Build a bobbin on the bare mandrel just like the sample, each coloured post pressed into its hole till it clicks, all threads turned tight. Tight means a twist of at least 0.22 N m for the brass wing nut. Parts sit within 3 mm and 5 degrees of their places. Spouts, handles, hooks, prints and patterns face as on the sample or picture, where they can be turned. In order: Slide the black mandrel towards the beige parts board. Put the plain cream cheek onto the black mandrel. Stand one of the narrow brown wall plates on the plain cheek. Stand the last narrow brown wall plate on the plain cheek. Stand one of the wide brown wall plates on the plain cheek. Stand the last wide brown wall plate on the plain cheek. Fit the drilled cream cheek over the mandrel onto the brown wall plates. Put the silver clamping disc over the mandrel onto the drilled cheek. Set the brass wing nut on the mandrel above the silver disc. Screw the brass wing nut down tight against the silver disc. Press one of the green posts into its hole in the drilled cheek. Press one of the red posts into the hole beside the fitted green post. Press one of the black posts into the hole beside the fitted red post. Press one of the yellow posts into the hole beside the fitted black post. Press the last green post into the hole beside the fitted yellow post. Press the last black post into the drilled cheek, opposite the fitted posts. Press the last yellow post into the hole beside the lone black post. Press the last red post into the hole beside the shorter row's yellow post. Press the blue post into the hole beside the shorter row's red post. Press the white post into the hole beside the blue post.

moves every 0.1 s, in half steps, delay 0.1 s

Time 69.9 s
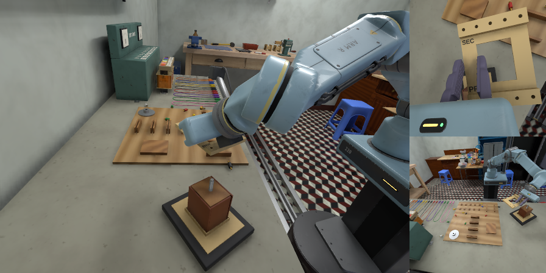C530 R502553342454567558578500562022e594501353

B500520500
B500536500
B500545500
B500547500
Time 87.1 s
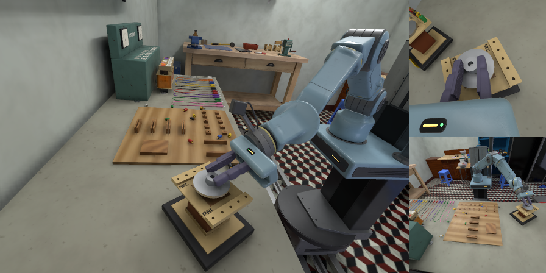C530 R508562321416539461458501591023e604508392

R500512500
R500510500
R500510500
R500510500
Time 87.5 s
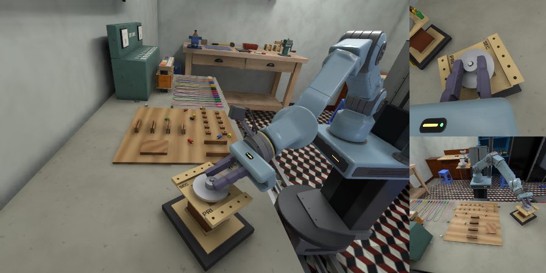C530 R508564321416539461458501591023e603510392

R500508500
hold
hold
R500504500500500500513
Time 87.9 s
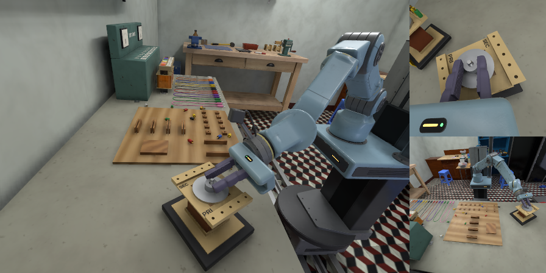C530 R508565320416538461458501591023e603510393

hold
hold
hold
R501498502
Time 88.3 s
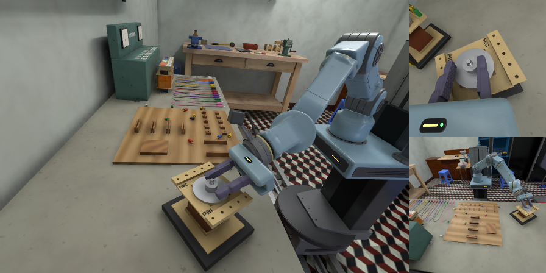C530 R508566320416538461458502591036e602511393

R500498504
R498500505
hold
hold
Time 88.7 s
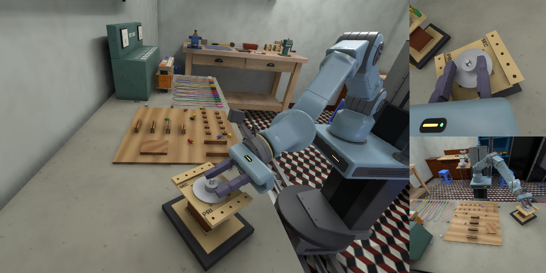C530 R508566321416538461458501591036e602510393

hold
R499478503502500499500
R498458507504498500500
R500460517517488506500
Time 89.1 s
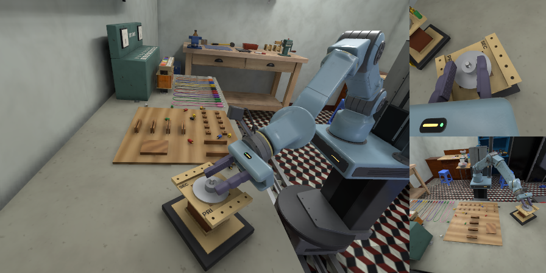C530 R508563322416539461458501591036e603509393

R499480532536476512500
R497492550552466519500
R499498566561458522500
R499504577566456522500
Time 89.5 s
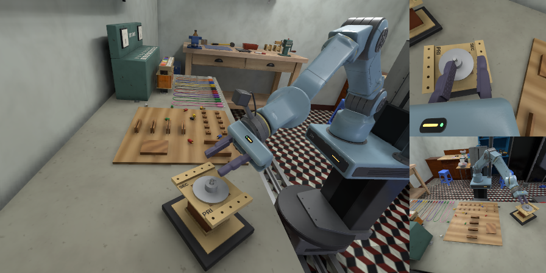C530 R508559330420542457443469576036e604502398

R499502584569454524500
R499502590569452524500
R499500601569450524485
R497500608565448521500
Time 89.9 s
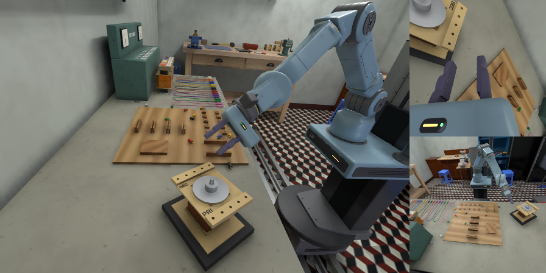C530 R508559349428551454434429525036e603494412

R499500611565448519500
R499500618565446519500
R498500620563444519500
R497502625562442518500
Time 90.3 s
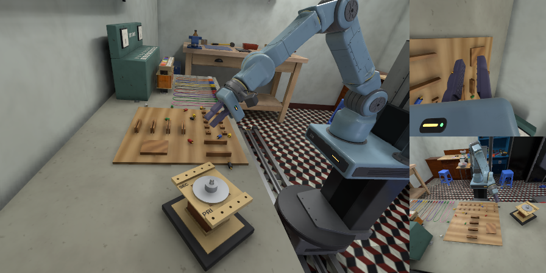C530 R508559374438564455449423462021e601488432

R498502627561440514500
R498502627560440512500
R499506629557440511500
R499508624553438506500
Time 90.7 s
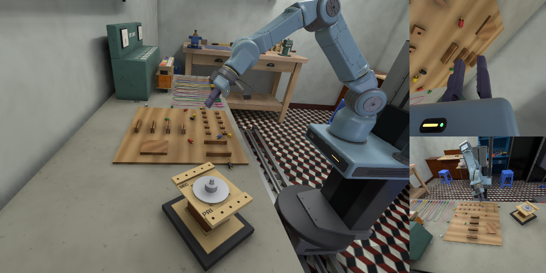C530 R507559402449577462486449415021e600487453

R499510624550436503500e491524580
R500516620549434501500e490530576
R501518617546436498500
R499522611543436495500
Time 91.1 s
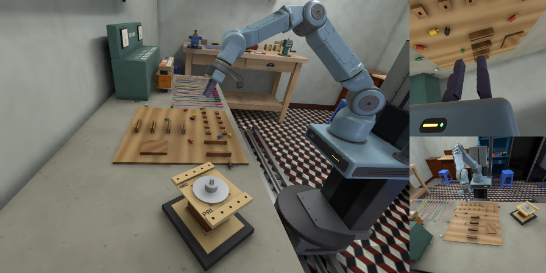C530 R507562430463589473532484406021e598491471

R501526606540436492500
R502532604536434489500
R503538595532434484500
R501546589529434481500
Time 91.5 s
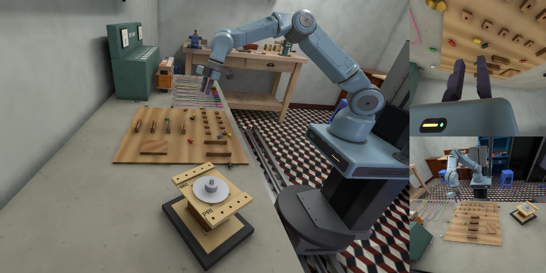C530 R507568454481597486573505431021e595499479

R501562578525434480500
R503572565520442480500
R502564540513462484500
R502544516506482493500
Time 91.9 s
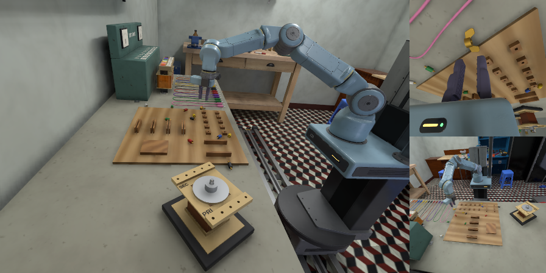C530 R508582470499600499596500470021e588511480

R502522506
R501506502500498500500
hold
hold
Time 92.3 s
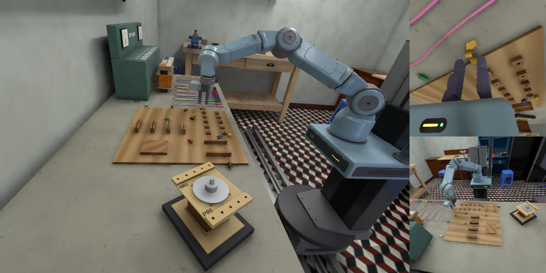C530 R508586471501600500597499476021e586515480

R496512500
R493522498499502503500
R495524498
R497520499
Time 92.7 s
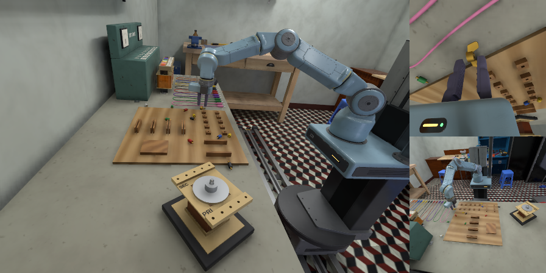C530 R507589471500600499597500475021e585516481

R497518499e494516507
R497516499
hold
hold
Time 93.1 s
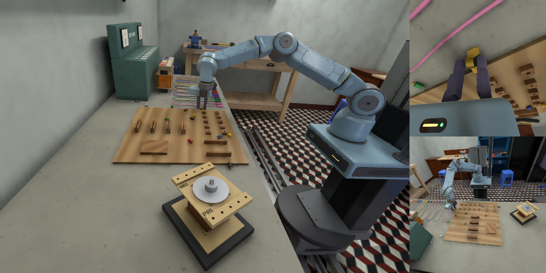C530 R507593470500600499597500475021e584519482

R501500502500500500479
hold
R500500500
hold
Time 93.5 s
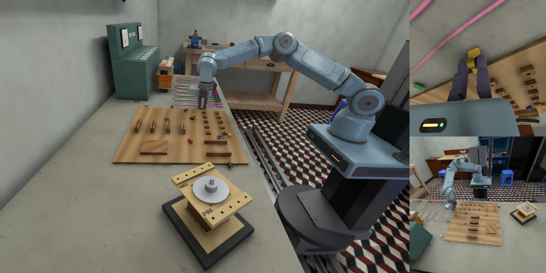C530 R507593471500600499597500475014e584519482

hold
hold
hold
hold
R501482497
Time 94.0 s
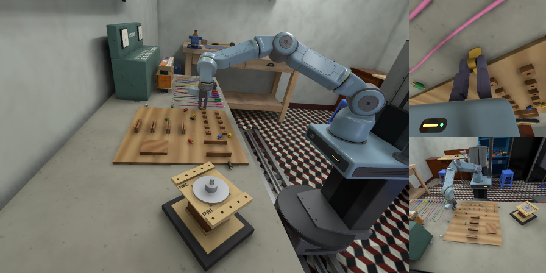C530 R507593470500600499597500475013e584519482

R503464490500504500500
R508460469500512500500
R514468446500520500500
R523476417500526500500
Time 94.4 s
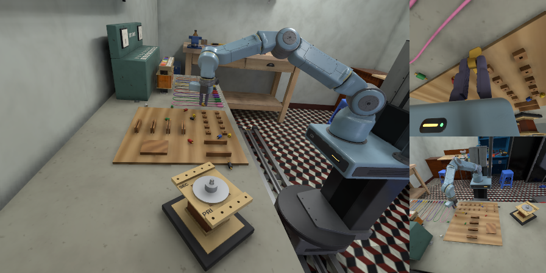C530 R508586466500600499595500469013e586515480

R527480396500530500500
R530486386502530499500
R532490384500528500500e502474448
R532494384500526500500e501482451
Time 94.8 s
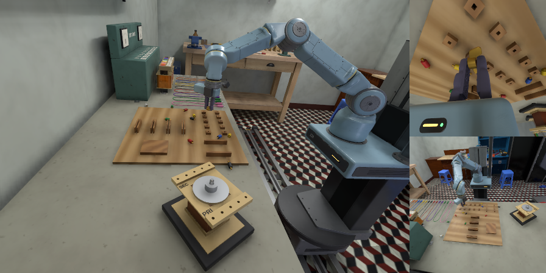C530 R514582443500600500586500449013e587506470

R530496386499524498500
R530498384499524498500
R530498386500524500500
R532498384500524500500
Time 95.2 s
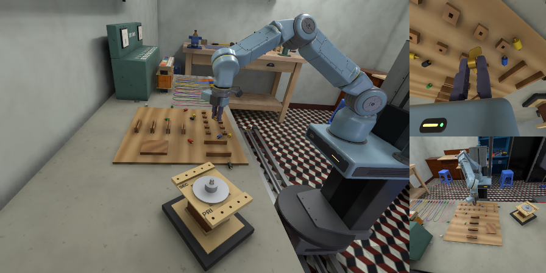C530 R521582417500600500574500433013e587503457

R530500386500524500500
R530504384500524500500
R532504384500524500500e501510429
R532504384500526500500e501516427
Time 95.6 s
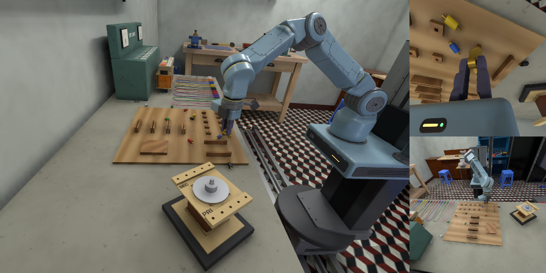C530 R528582392500600500561500421013e588502441

R530506386500526500500
R528508387498528501500
R529512389498530501500
R525516406500528500500
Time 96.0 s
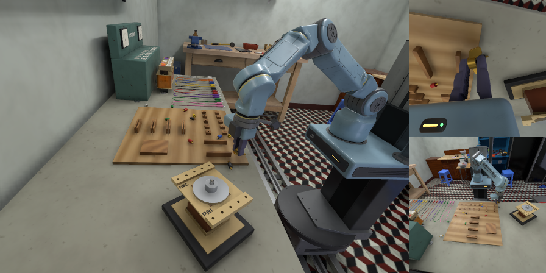C530 R534583366500600499543499410013e589506424

R521518424500526500500
R512522453500518500500
R505522479500508500500
R500514494
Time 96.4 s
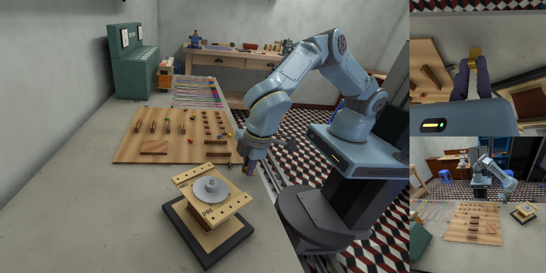C530 R538588352500600500527500404013e590512411

hold
hold
R500508500
R501516502
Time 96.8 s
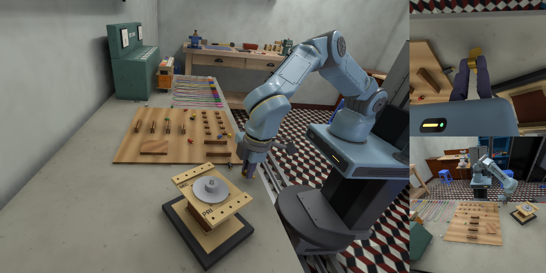C530 R538589352500600499527499404013e590513410

R500520500
R500516500501502502500
hold
R500502500500500500510
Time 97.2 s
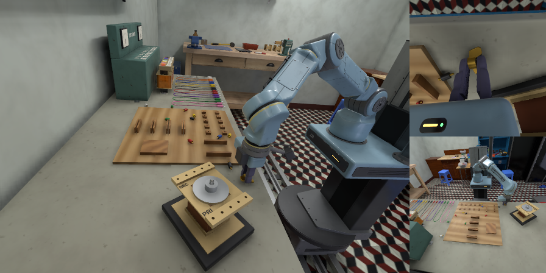C530 R538593352500600500526500404013e589515410

R500502500500500500509
hold
hold
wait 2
R501502497
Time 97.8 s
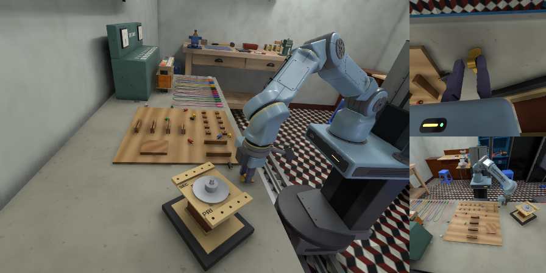C530 R538593352499600500526500404022e589515410

hold
hold
hold
hold
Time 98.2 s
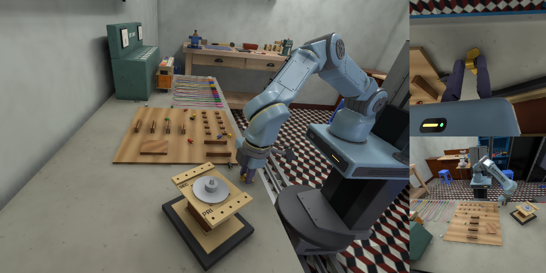C530 R539593351499600500526500404022e589515409

hold
R500480500
R499464498500506500500e505486507
R497468497498522505500
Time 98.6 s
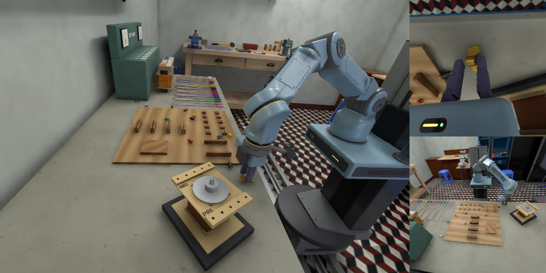C530 R538590351499600500526500403022e590514409

R490484497498540511500
R490488495500556517500
R488492496501568519529
R486494497503574520500
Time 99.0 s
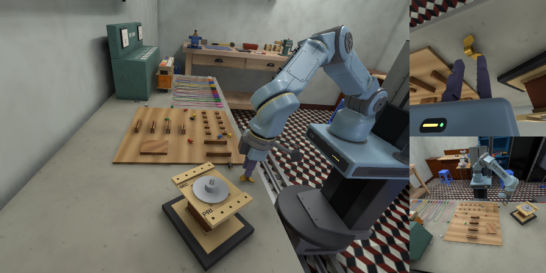C530 R537586350490599501492500400022e593510409

R487494499508578521500
R489494498510578520500
R489494498513578517500
R489494500514576516500
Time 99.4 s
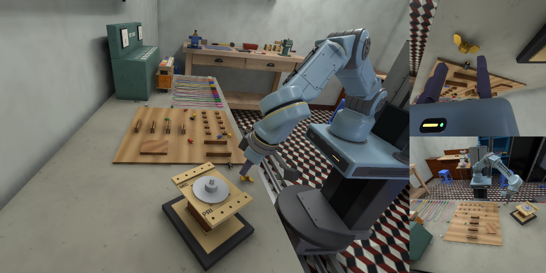C530 R534585350480597516437500422051e598510399

R491494499516572513500
R494496500514560510500
R497498499513550506500
R500508500510532503500
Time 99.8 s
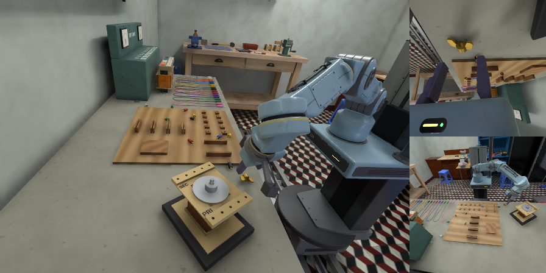C530 R532584350485592536407500463051e600523387

R499520498504514500500
R498516501
R500508500500500500500
hold
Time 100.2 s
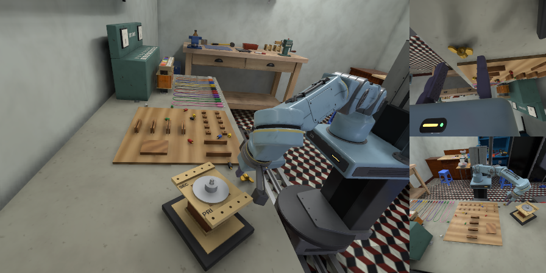C530 R532586350489591540404500473051e599535383

hold
R500512504500502500500
R500524506
R500526504502502499500
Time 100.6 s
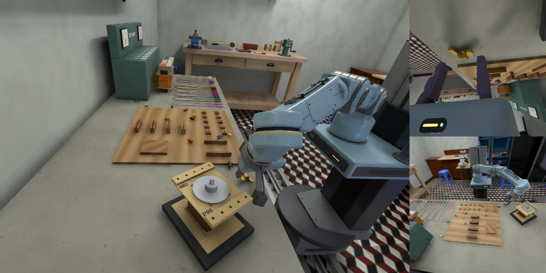C530 R532588350489591541403500474051e599535383

R501520502
R501518502
R501516502
R502510499
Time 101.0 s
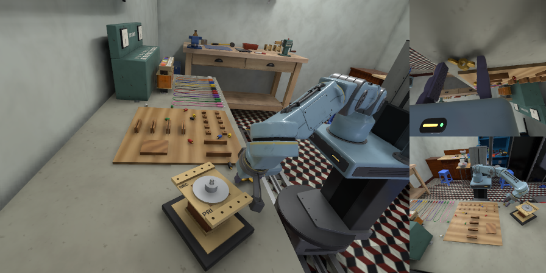C530 R532593351489590541403500475051e598536383

R502504499
R502504499500500500460
R502504499500500500490
R502504499500500500460
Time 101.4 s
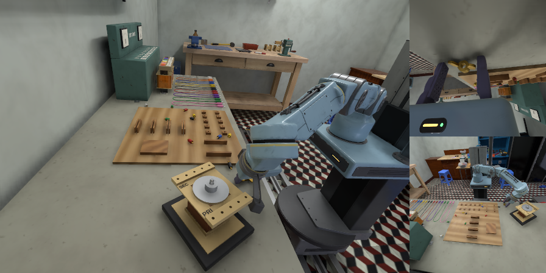C530 R532593351489590541403500475049e598536383

R500504500500500500460
R498504501500500500490
R498504501500500500490
R498504501500500500490
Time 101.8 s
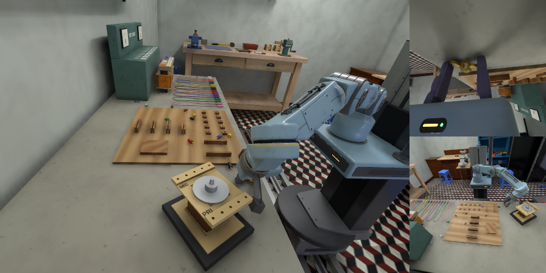C530 R533593351489590541403500474041e599535383

hold
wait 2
R497484503497500499500
R493466509494502500500
R484458525479504501500e486426548
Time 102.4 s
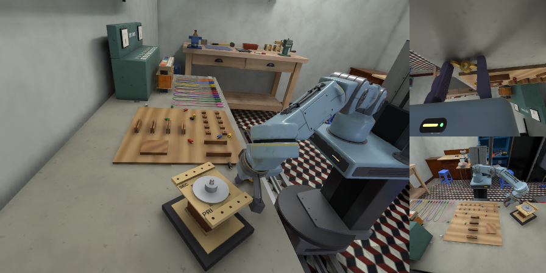C530 R532592351490591541403500474041e599534384

R474466539467504502500e476404579
R464464558453506500500
R459460568442510500500
R454454577436512500500
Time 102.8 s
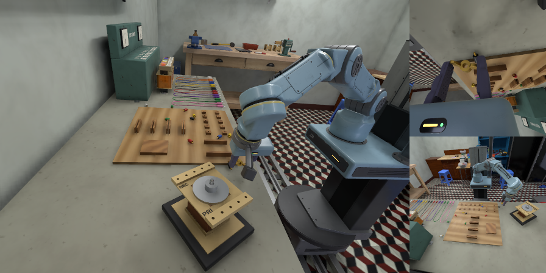C530 R527584359490598519402494479041e594516399

R454454577436510500500
R452454578435510498500
R451452580434510495500e478488642
R449450581434508495500e478510641
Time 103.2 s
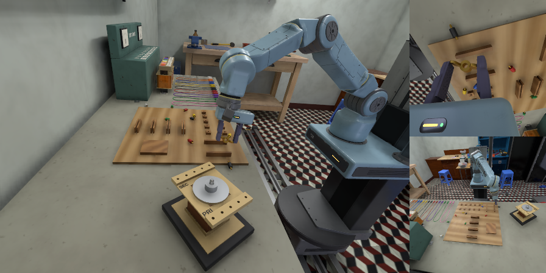C530 R517574376489596473401487492041e589503431

R448446585431508493500
R445444589429508492500
R448446585431506492500
R454452577439504491500
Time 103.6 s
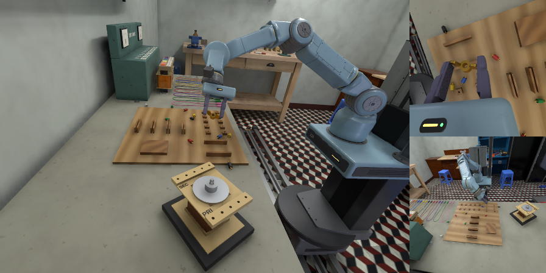C530 R506562394490571430401491505041e584508461

R465462560453504494500
R477476541468502495500
R487488522484500497500
hold
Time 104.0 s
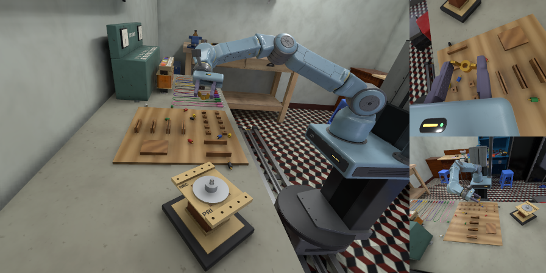C530 R499553408491543410400499510041e581521475

hold
hold
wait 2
R499502498
hold
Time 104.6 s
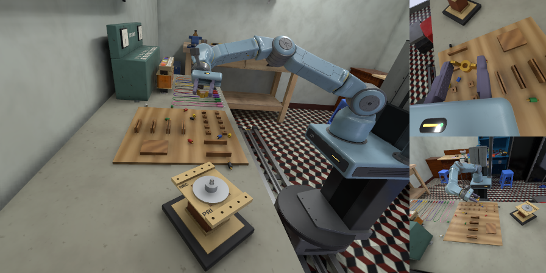C530 R498553409491541409400500509041e581522475

hold
hold
B500503500
B500510500
B500519500
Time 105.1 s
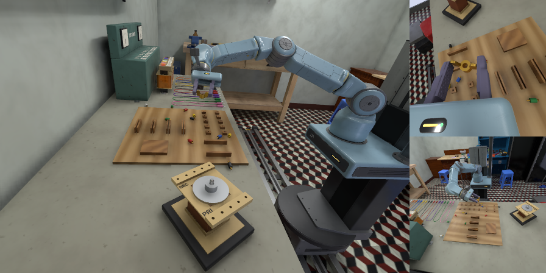C530 R498553408491541409400500510041e581523474

R501500497 B500529500
B500538500
B500546500
B500553500
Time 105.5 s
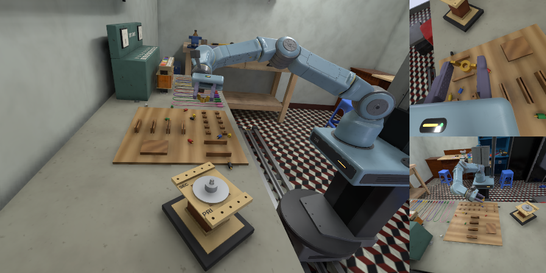C530 R499553396491541409400500509041e582522463

B500558499
B500562499
B500563500
B500565500
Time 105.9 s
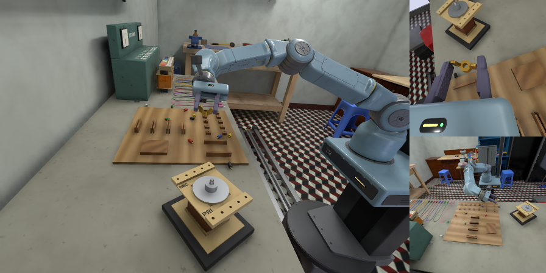C530 R501553371491541409400500510041e584522438

B500564500
B500562500
B500558500
B500552499
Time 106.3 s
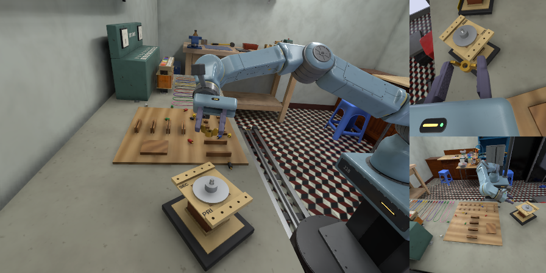C530 R503553343491541409400500510041e586522410

B500545499
B499538500
B499529500
B501519500
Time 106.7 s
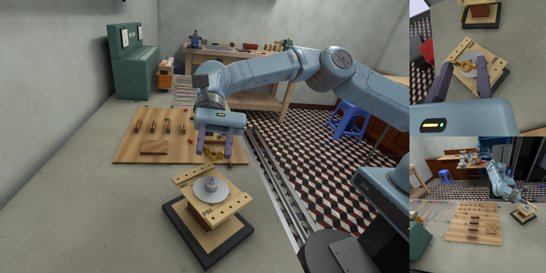C530 R505553323491541409400500510041e588522389

B501510500
hold
hold
hold
